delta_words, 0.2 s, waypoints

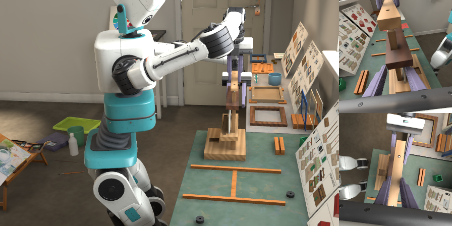R 237 489 1502, 4 98 22, 99 0 -16, 25. L 257 628 1580, -14 50 -85, -99 0 17, 50. Base. Camera 796, -2 38 92, 100 4 0

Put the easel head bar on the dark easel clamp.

R down 16 close 24 L left 1 near 1 tipaway 0 close 1 B500500500
